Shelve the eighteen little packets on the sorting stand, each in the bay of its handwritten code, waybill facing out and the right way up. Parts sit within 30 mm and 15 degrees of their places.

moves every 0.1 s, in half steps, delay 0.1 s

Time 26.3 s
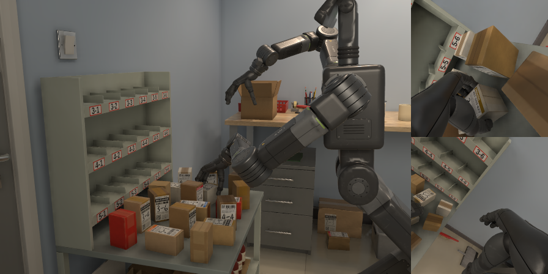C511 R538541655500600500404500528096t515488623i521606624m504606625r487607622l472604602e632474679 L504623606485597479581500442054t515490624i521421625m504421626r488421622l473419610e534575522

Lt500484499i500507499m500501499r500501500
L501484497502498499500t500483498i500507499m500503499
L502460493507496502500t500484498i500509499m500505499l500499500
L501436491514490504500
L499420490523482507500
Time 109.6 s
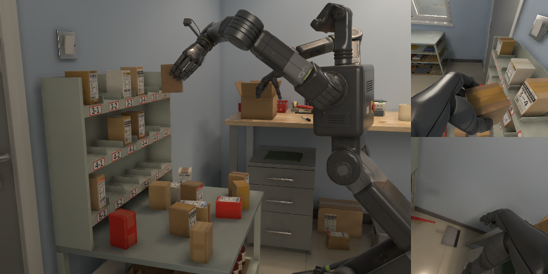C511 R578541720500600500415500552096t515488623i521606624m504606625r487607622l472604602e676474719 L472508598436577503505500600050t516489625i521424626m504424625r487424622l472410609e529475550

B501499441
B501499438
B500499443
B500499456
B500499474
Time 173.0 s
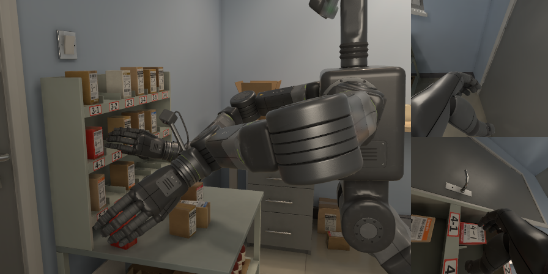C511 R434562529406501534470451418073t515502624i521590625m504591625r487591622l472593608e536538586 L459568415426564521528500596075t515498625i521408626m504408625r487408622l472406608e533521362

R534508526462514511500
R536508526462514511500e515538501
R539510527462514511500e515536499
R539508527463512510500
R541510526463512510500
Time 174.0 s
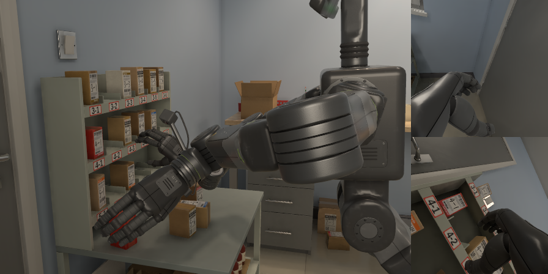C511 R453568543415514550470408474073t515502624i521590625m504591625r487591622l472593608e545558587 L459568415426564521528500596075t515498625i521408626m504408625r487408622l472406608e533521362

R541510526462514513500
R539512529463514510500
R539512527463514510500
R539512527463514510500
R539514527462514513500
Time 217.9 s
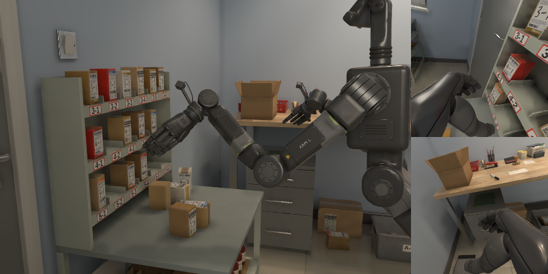C511 R599568702434565539551500586075t515502625i521592625m504592625r487592621l472594608e681584658 L459563541428567516521500598076t515499624i521408625m504408625r488408622l472406608e551581524

L550600481497502486500e554548467
L547594482497500486500e553542469
L541582484498500488500
L532562489499500490500
L519532494
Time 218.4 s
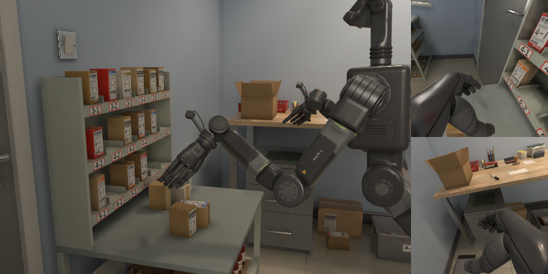C511 R599568702434564539551500586075t515502625i521592625m504592625r487592621l472594608e681584658 L472588537436575515522500598076t515499624i521408625m504408625r488408622l472406608e565593517

L508512497
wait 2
L499498498
hold
L501498497
hold
L501498497
hold
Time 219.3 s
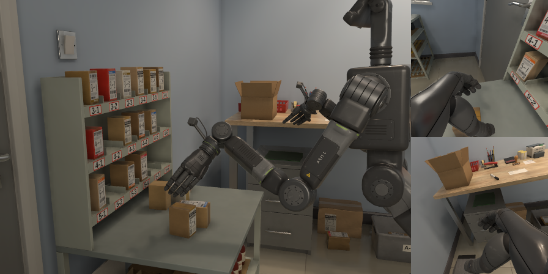C511 R599568702434564539551500586075t515502625i521592625m504592625r487592621l472594608e681584658 L474592536438577515522500597076t515499624i521408625m504408625r488408622l472406608e567594516

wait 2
L499498498 B502498500
B509490500
B519480500
B529469500
B536461499
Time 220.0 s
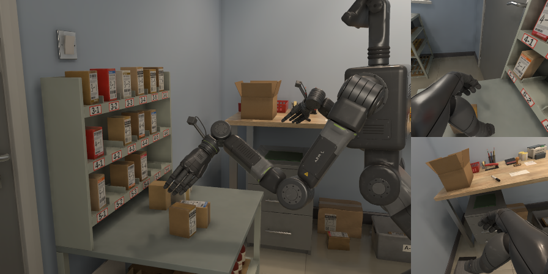C511 R598567707434564539551499586075t515502625i521592625m504592625r487592621l472594608e680584663 L473592542437577515522499597076t515499624i521408625m504408625r488407622l472406608e566594521

B542455499
B544453499
B543454500
B540457500
B533464500
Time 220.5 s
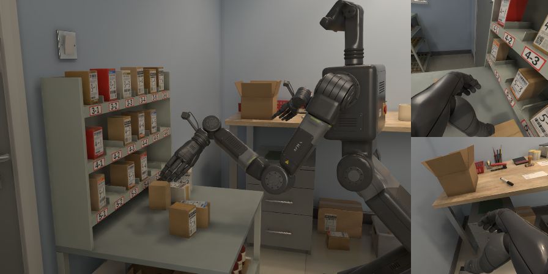C511 R591568740434565539551500586075t515502625i521592625m504592625r487592621l472594608e674584692 L466592575438577515522500597076t515499624i521408625m504408625r488407622l472406608e560594551

B526472499
B516483499
hold
hold
hold
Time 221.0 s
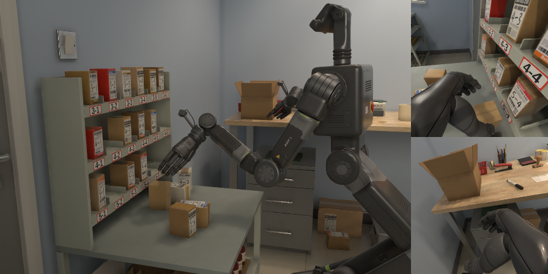C511 R588568754434565539551500586075t515502625i521592625m504592625r487592621l472594608e670584709 L463592589438577515523500597076t515499624i521408625m504408625r488407622l472406608e556594568

hold
hold
hold
hold
hold
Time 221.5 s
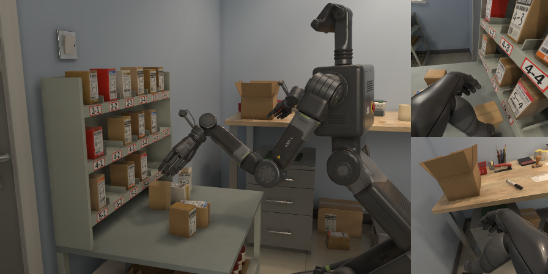C511 R588568753434565539551500586075t515502625i521592625m504592625r487592621l472594608e670584709 L463592588438577515523500597076t515499624i521408625m504408625r488407622l472406608e556594567

L501504497
L499528498
L497556497
L489576499
L480580503
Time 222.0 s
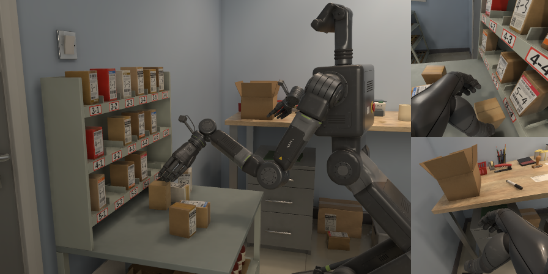C511 R588568753434564539551500586075t515502625i521592625m504592625r487592621l472594608e670584709 L463599588438577515523500597076t515499624i521408625m504408625r488407622l472406608e558595567

L476576504
L478564503
L484546503
L490532501
L494516500
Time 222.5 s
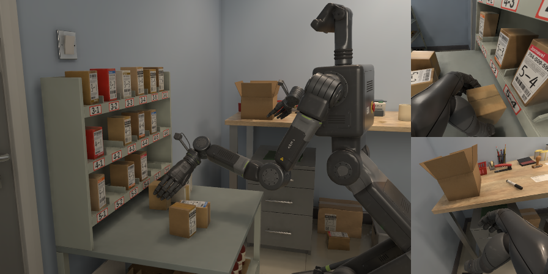C511 R588568753434565539551500586075t515502625i521592625m504592625r487592621l472594608e670584709 L458615589438577515523500597076t515499624i521408625m504408625r488407622l472406608e560596567

L497506499
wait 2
Lt500495500i500505500m500505500r500504500l500504502
hold
Li500505500m500505500r500504500l500504501
Lt500496500i500505500m500505500r500504500l500506501
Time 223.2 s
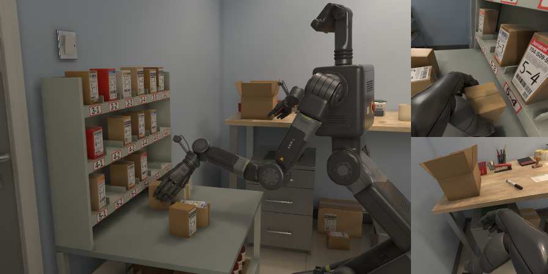C511 R588568753434564539551500586075t515502625i521592625m504592625r487592621l472594608e670584709 L457617589438577515523500597069t515496624i521411625m504411625r488410622l472409609e560596568

Lt500496500i500505500m500505500r500504500
Lt500496500i500505500m500505500r500505500l500505500
Lt500496500i500505500m500505500r500505500l500504500
Lt500496500i500505500m500505500r500505500l500503500
Lt500496500i500505500m500505500r500505500l500504500
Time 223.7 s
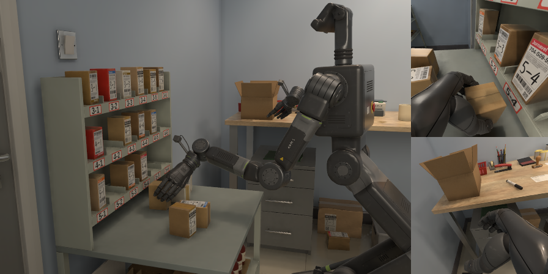C511 R588568753434564539551500586075t515502625i521592625m504592625r487592621l472594608e670584709 L457617589438577515523500597057t515490624i521418625m504418625r488417622l472417609e560596568

Lt500499500i501500500m500501500r500506500l500505500
Lt500494500i500502500r500505500
Lt500488499i500504499m500502499r500502499
Lt501484498i500507499m500503499r500502499
Lr500503499
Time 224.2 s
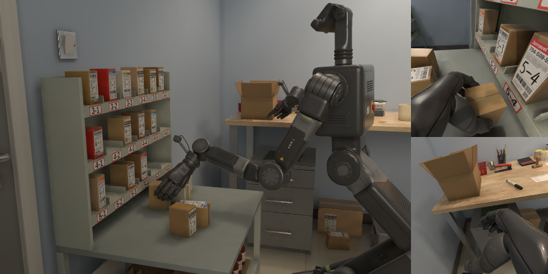C511 R588568753434564539551500586075t515502625i521592625m504592625r487592621l472594608e670584709 L457617589438577515523500597053t515489625i521421625m504421625r488422622l472423610e560596568

L502488499499502503500t500485498i500509499m500505499r500503500l500502500e499500490
L504468501498506507500
L508456499496514514500
L513456502496522518500
L520462504493528523500
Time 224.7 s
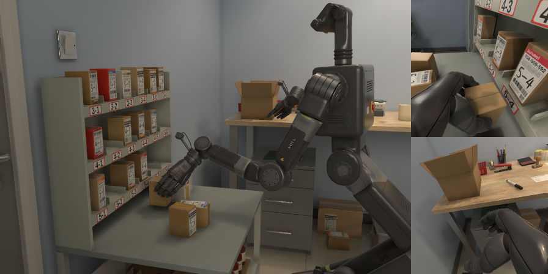C511 R588568753434565539551500586075t515502625i521592625m504592625r487592621l472594608e670584709 L458612589435574516527502596051t516487624i521422625m504421625r487422622l472425610e560597565

L522464503492532526500
L523468499492532526500
L522468497492532526500
L521470495492532526500
L521474495491534524500
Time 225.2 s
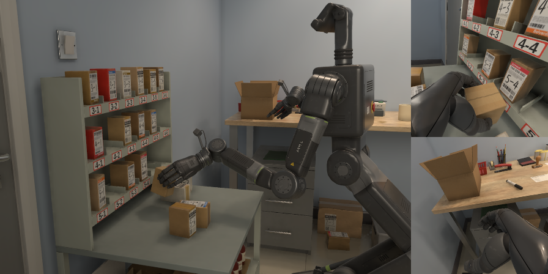C511 R588568753434564539551500586075t515502625i521592625m504592625r487592621l472594608e670584709 L463603590427561530549516586051t515488624i521422625m504421625r487422622l472425610e569599549

L521478499493536522500
L522480503494538519500
L521482506493538517500
L522484507493538515500
L520486510490538514500
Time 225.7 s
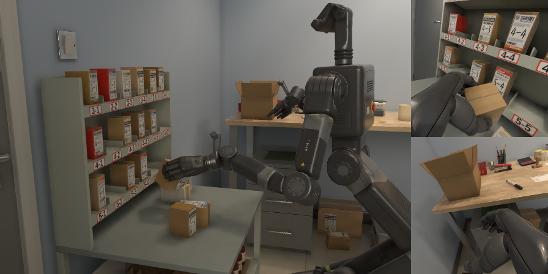C511 R588568753434564539551500586075t515502625i521592625m504592625r487592621l472594608e670584709 L468598591429551549568532566051t515488624i521422625m504421625r487422622l472425610e574596530

L522486514491538511500
L522488514491540511500
L522488516492540509500
L520490516490540508500
L521490518489540506500
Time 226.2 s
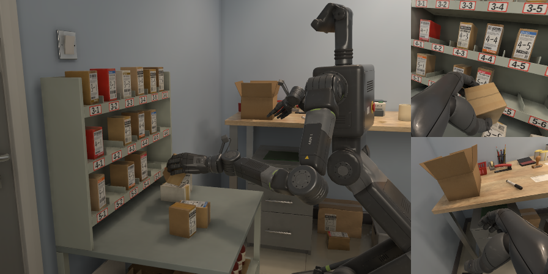C511 R588568753434564539551500586075t515502625i521592625m504592625r487592621l472594608e670584709 L474595595444548567582544537051t515488624i521422625m504422625r487422622l472425610e574586514

L521490518489540506500e464436449
L521492518491540503500e454430452
L519494519490540501500e450428460
L520498521489540499500e457438473
L520496521487540500500e463450483
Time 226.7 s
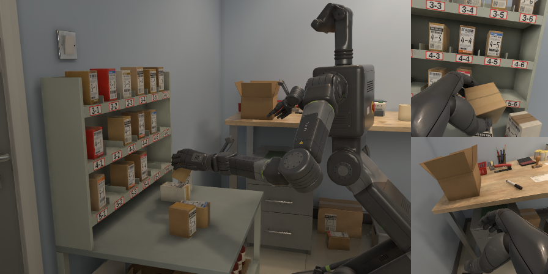C511 R588568753434564539551500586075t515502625i521592625m504592625r487592621l472594608e670584709 L481593600467553578587549503051t515488624i521422625m504422625r487422622l472425610e564571502

L522498520487540500500e467460490
L522498522487540500500e467466496
L522500522487540500500
L522502520487540500500
L522504520489540499500
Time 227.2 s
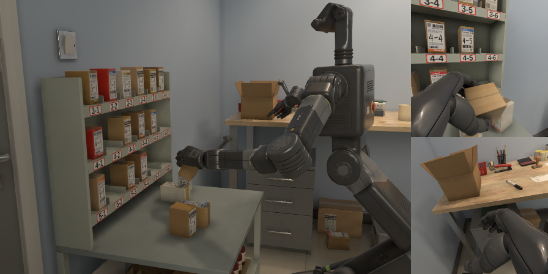C511 R588568753434564539551500586075t515502625i521592625m504592625r487592621l472594608e670583709 L487594606495562579582548468051t515488624i521422625m504422625r487422622l472425610e556561500

L522502520489540499500
L524504519487540498500
L522504520487540498500
L522506520487540498500
L522508522489540499500
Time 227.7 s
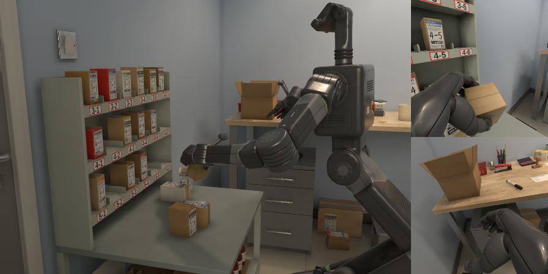C511 R588568753434564539551500586075t515502625i521592625m504592625r487592621l472594608e670583709 L494596610521570569566542437051t515488624i521422625m504422625r487422622l472425610e548559505

L522508520489540499500
L522508520489540499500
L522508520487540500500
L522510522487540500500
L522512522487540498500t499485498e463504553
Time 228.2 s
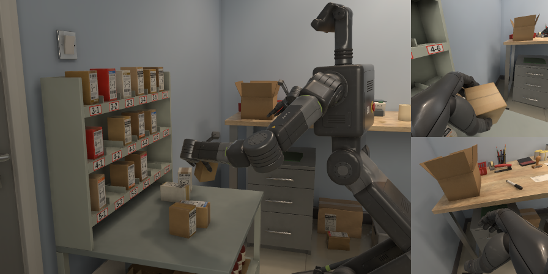C511 R588568753434564539551500586075t515502625i521592625m504592625r487592621l472594608e670583709 L500599614543575550540534415051t515488624i521422625m504422625r487422622l472425610e540562515

L524512521487540498500
L524510519487538500500
L524510519487538500500
L525510519487540500500
L526512521487540500500
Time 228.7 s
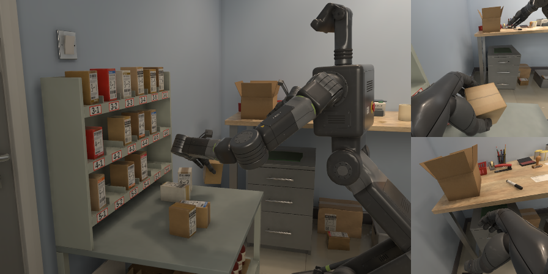C511 R588568753434565539551500586075t515502625i521592625m504592625r487592621l472594608e670584709 L506602618556579524508523403051t515488624i521422625m504422625r487422622l472425610e532563529

L526512521487540500500
L528512520487540500500
L527510518487540500500
L530510519487540500500
L530510519487540500500e480484570
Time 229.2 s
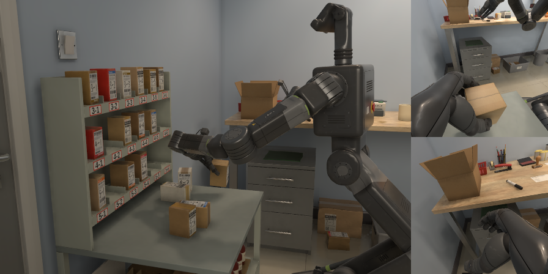C511 R588568753434565539551500586075t515502625i521592625m504592625r487592621l472594608e670584709 L513606622560580495475513404051t514488624i521422625m504422625r487422622l472425610e526563546

L529510517487538500500e483484567
L527510518487538500500e490488569
L527510516487534500500
L524506513490530501500
L515502507494520500500t501485498r501503499
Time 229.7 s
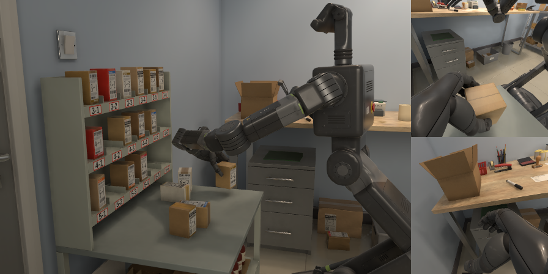C511 R588568753434565539551500586075t515502625i521592625m504592625r487592621l472594608e670584709 L520609626553578467444503417051t514488624i521422625m504422625r487422622l472425610e523561563

L509500501
hold
hold
hold
hold
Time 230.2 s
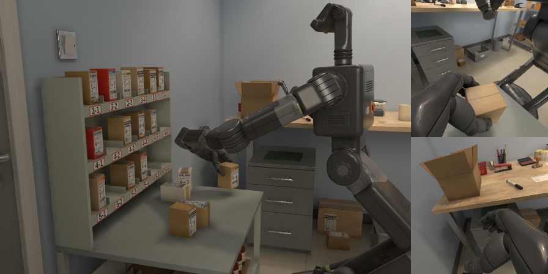C511 R588568753434565539551500586075t515502625i521592625m504592625r487592621l472594608e670584709 L522610627550577460437500422051t515488624i521422625m504422625r488422621l472425610e523561568

hold
L502498499
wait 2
L502512499
L503526501
L502532499499502498500
L502526499
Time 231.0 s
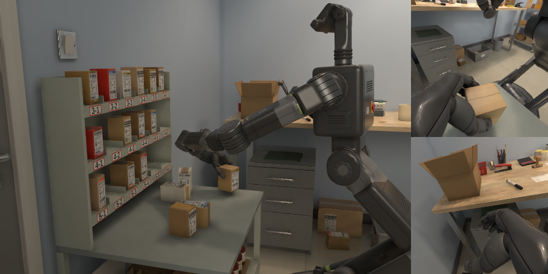C511 R588568753434565539551500586075t515502625i521592625m504592625r487592621l472594608e670584709 L522613627550576460437501422051t515488624i521422625m504422625r488422621l472425610e524562569

L501520497
L502514499t502485499r500502500
L499506498
hold
hold
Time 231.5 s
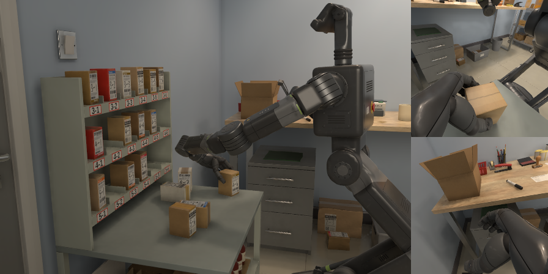C511 R588568753434565539551500586075t515502625i521592625m504592625r487592621l472594608e670584709 L522617627551576459437501423051t516488624i521422625m504422625r488422621l472425610e525563571

hold
Lt500492500i500504500m500502500r500501500
Lt499500500i500500501m500500501r500499500
Lt500501500i500499500m500499500l500499500
L501496497t500501500i500498500m500498500r500498500l500498500
Lt500501499i500498499m500497499r500497500l500497500
R498500494 L500494500t500502500i500497500m500497500r500497500l500496500
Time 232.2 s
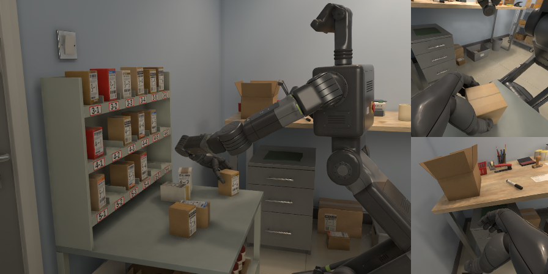C511 R588568753434565539551500586075t515502625i521592625m504592625r487592621l472594608e670584709 L522617627551576459437501423054t516490625i521421626m504421625r488421621l472424610e525563571

R487514475503504503500 L501478502501498502500t500507500i500492500m500492500r500490500l500487500
R474534454505506509500 L501458502t499509500i500490500m500490500r500489500l500487499
R461552429508510512500e478542448 L499440503501496504500t499506500i500492500
R456560416512512515500e475546439 L499430503504492505500l500495498
R454566408512512515500e470548430 L498422501505486509500l500497499
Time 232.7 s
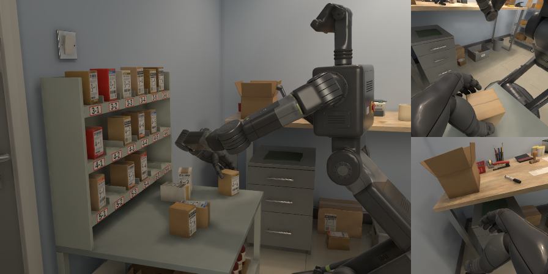C511 R583574746433560544555500584075t515502625i521592625m504592625r487592621l472594608e667589703 L522610628550577460438500422073t516498624i521410625m503410625r488409622l472410609e524561568

R454564410510512516500e469546428 L497422492508478512500e486474429
R461552423509510514500e472534438 L486442473510470516500
R471538440508508510500 L476468453511466520500
R486520467504504507500 L469484441511464520500
R495508487 L467478440511464520500
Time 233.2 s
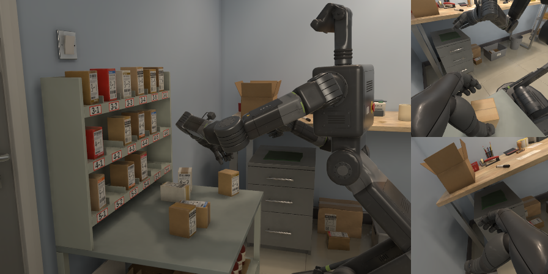C511 R573588727432548555562500578075t515502625i521592625m504592625r487592621l472594608e660598687 L519596624547585475455499411075t515499624i521409625m503409625r488408621l472407608e521556550

L467472440509464520500
L467468440509464520500
L468464437510464522500
L469462434512466521500
L472460436512466521500
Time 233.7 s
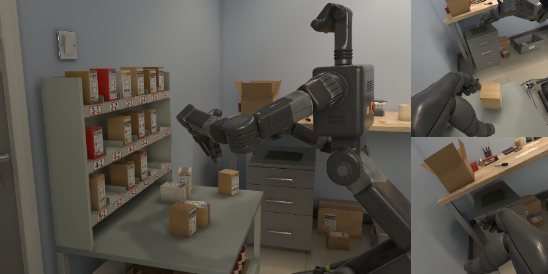C511 R572589725431547556563500578075t515502625i521592625m504592625r487592621l472594608e660599686 L510590610535594497485502401075t515499624i521409625m503409625r488408621l472407608e528550523

L472460436510464522500
L474458437509464520500
L478460436509466520500
L482460434509466520500
L486462433509466520500
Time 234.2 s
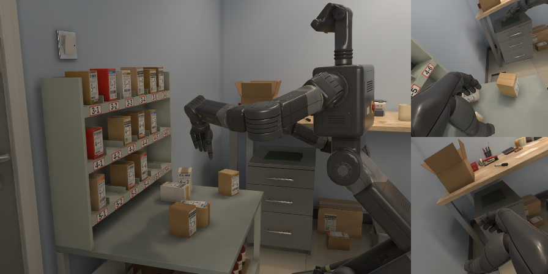C511 R572589725431547556563500578075t515502625i521592625m504592625r487592621l472594608e660599686 L502580594515598513514511402075t515499624i521409625m503409625r488408621l472407608e541536501

L491464436509468520500
L496468438508470518500e572400458
L500472443508474516500e566418471
L501478453506478513500
L501486472503488508500
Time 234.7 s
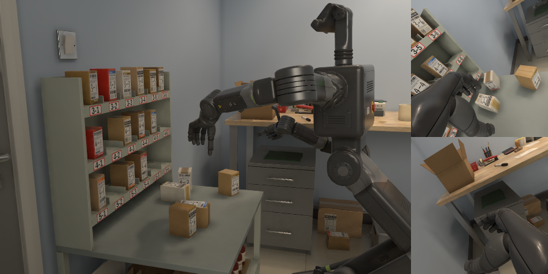C511 R572589725431547556563500578075t515502625i521592625m504592625r487592621l472594608e660599686 L499572578494597522536522410075t515499624i521409625m503409625r488408621l472407608e558512489

L501496489
L498500501500500500500
hold
hold
hold
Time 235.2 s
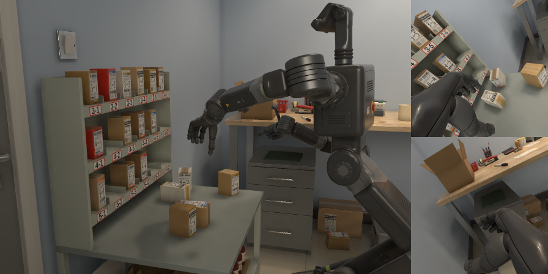C511 R572589725431547556563500578075t515502625i521592625m504592625r487592621l472594608e660599686 L499570574490597523541525412075t515499624i521409625m503409625r488408621l472407608e563508487

L501498504
R499500504 L500498506
L499498509
hold
hold
hold
